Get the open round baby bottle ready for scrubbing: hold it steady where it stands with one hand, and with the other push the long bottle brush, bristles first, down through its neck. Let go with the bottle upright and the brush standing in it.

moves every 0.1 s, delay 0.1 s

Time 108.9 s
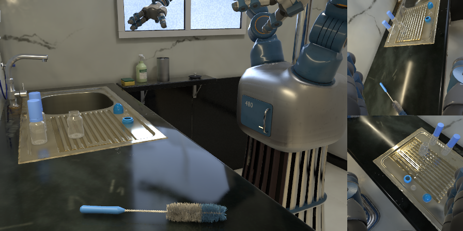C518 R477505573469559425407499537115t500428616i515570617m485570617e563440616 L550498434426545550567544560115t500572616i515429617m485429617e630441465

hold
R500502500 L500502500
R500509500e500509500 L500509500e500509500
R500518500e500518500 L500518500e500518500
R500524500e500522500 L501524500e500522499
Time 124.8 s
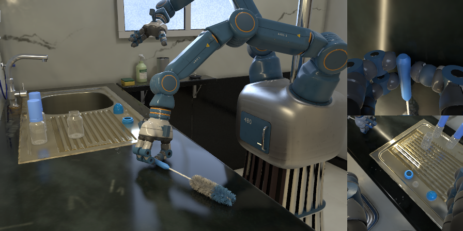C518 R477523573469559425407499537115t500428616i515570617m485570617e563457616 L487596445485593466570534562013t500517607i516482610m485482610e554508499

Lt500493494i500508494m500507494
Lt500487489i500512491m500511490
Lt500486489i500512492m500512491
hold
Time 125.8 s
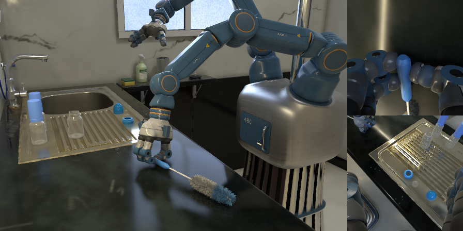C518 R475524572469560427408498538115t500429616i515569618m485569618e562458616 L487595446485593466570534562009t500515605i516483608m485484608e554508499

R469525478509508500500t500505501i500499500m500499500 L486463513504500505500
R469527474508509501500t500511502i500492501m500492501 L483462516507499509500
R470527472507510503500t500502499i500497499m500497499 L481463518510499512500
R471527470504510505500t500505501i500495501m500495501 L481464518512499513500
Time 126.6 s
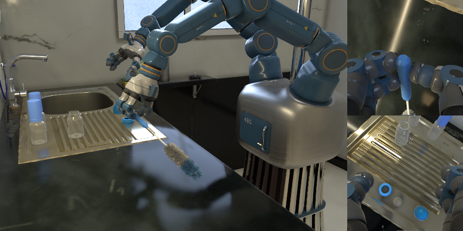C518 R450547548448567447421485560080t500449618i515552619m485552619e539470603 L472564460459590488559536572009t500515605i516484608m485484608e562489495

R484527465493511509500i500505499m500505499e467552520 L481466518512499514500
R486524468491511509500e468560519 L481466519511500513500
R488522469489511509500e471565514 L481465518511500514500
R490520473487511509500e476565507 L481465517512499514500
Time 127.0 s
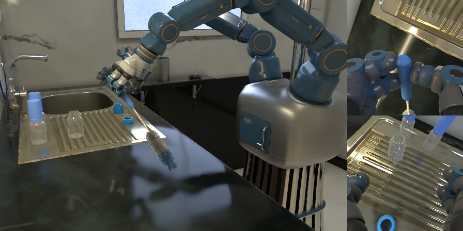C518 R443560532432554451433483572091t500443616i515556618m485556618e525491608 L463549468441581503551534579009t500515605i516484608m485484608e566484491

R493520476487511509500e482563501 L481465518512499514500
R496519479487510508500 L481464519512499514500
R497519482486510507500 L481465519512500514500
R493522482487509506500 L481465519512500514500
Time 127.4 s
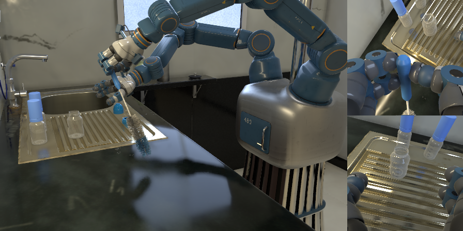C518 R439569521419537454448490585093t500441616i515558617m485558617e517517608 L455533476425564515543529586009t500515605i516484608m485484608e568482488

R487527482490507505500 L481465518512499514500e500502495
R486525486494504503500 L481465518512499514500e498504496
R487519491498502502500 L480465520512500515500e496508495
R492510496 L481465519512500515500e494511495
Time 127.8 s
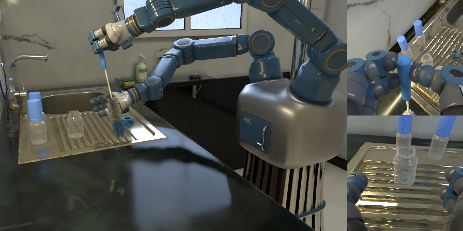C518 R434579513412525459457500590093t500441616i515558617m485558617e515538600 L446518484413543524536521591009t500515605i516484608m485484608e568483485

R498503499 L481466519512499514500e493514497
L480465520512499514500
L481466519511499514500
L484470516510499512500
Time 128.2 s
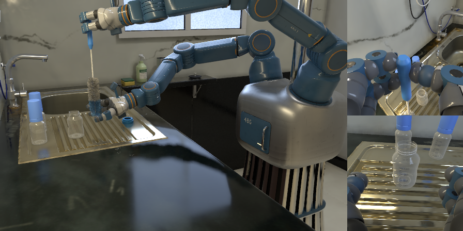C518 R432582512412524459458500591093t500441616i515558617m485558617e515541598 L437503493406519529532511594009t500515605i516484608m485484608e565489485

L487477512508500510500
L493486507504500506500
L498495503m500512492
hold
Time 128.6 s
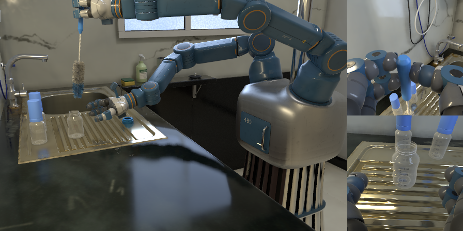C518 R432582513412524459458500591093t500441616i515558617m485558617e515541598 L431493498405502530530505595009t500515605i516484608m485484608e560496488

hold
hold
hold
R492502496t500505500i500495500m500495500
R482505492
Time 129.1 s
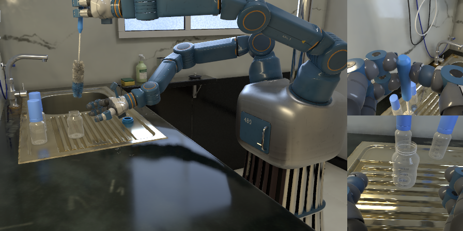C518 R432582513412524459458500591093t500441616i515558617m485558617e515541598 L431493498404502530530505595009t500515605i516484608m485484608e560496488

R475509488i500495500m500495500
R472510486500500499500t500505500i500495500m500495500
R475508488t500505500i500495500m500495500
R481505491t500505500i500495500m500495500
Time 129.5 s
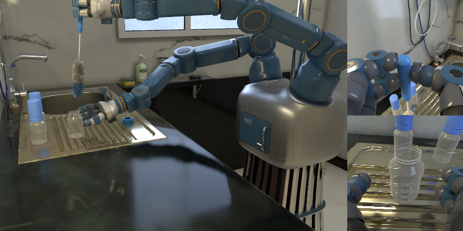C518 R422586508412524459458500591083t500446616i515552617m485552617e516545586 L431493498404502530530505595009t500515605i516484608m485484608e560496488

R487503494t500505500i500495500m500495500
R491502496t500505500i500495500m500495500
R495501498t500505500i500495500m500495500
Rt500505500i500495500m500495500
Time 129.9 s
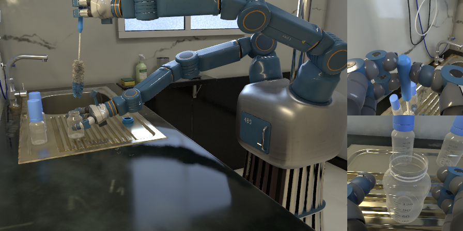C518 R415588504412525459458500591072t500452616i515547617m485547617e518548575 L431493498404502530530505595009t500515605i516484608m485484608e560496488

Rt500505500i500495500m500495500
Rt500505500i500495500m500495500
Rt500505500i500495500m500495500
Rt500505500i500495500m500495500
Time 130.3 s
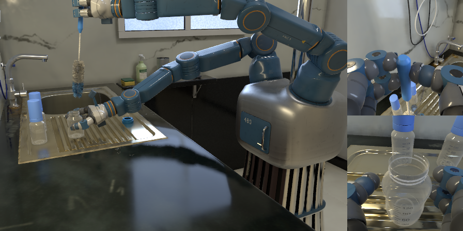C518 R415588504412525459458500591062t500457616i515542617m485542617e518548574 L431493498404502530530505595009t500515605i516484608m485484608e560496488

Rt500505500i500495500m500495500
Rt500505500i500495500m500495500
Rt500505500i500495500m500495500
Rt500505500i500495500m500495500
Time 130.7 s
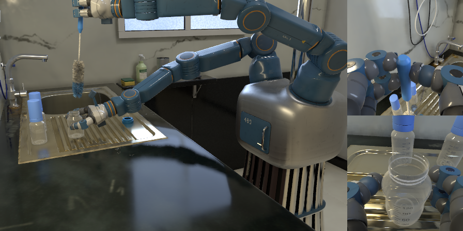C518 R415588504412525459458500591052t500463616i515537617m485537617e518548574 L431493498404502530530505595009t500515605i516484608m485484608e560496488

Rt500505500i500495500m500495500
Rt500500499i500495500m500500499
Rt500505498i500497499m500496499
Rt500515494i500490496m500488496
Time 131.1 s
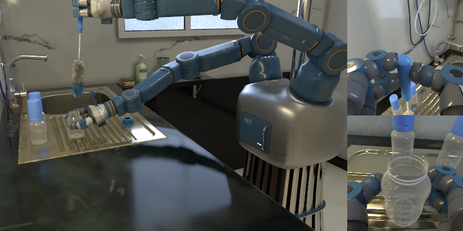C518 R415588504412525459458500591046t500465616i515533618m485535618e518548574 L431493498404502530530505595009t500515605i516484608m485484608e560496488

Rt500523489i500483493m500481493
Rt500524488i500481492m500479492
R501499500i500481492
Rt500521490
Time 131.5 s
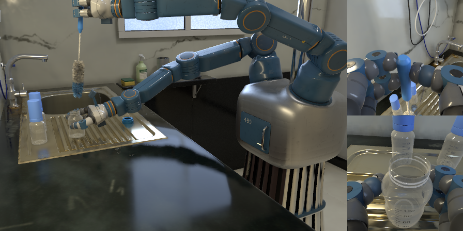C518 R415588504412525459458500591041t500469614i515532617m485534617e518548574 L431493498404502530530505595009t500515605i516484608m485484608e560496488

hold
hold
R503499500500500504500
R505498501500500509500 L500501502
R505498501499500510500 L498508511501499501500
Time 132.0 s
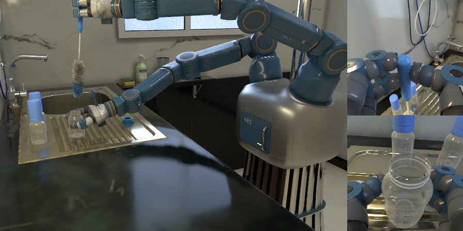C518 R415588504412523459458499591041t500469614i515532617m485534617e518549574 L431493498404502530530505595009t500515605i516484608m485484608e560496488

R504498501499500510500 L497515520501497500500
R503499500 L496520517501497500500
R502499500500500502500 L497519509
L499512502
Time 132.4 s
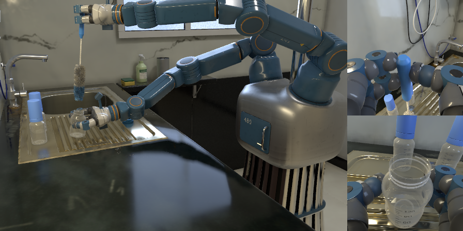C518 R417587504409511459458494591041t500469614i515532617m485534617e519554576 L430499504404501527527504596009t500515605i516484608m485484608e559499486

hold
L501499501
hold
hold
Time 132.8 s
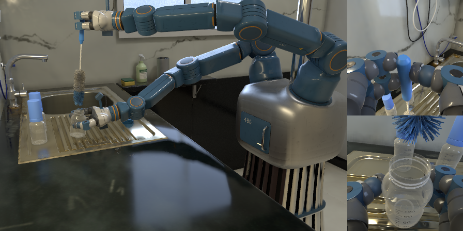C518 R417587504409511459458494591041t500469614i515532617m485534617e519554576 L429502505404501526526504596009t500515605i516484608m485484608e559502485

L501504503499500499500
L502508507497501499500
L500511505
L499512501
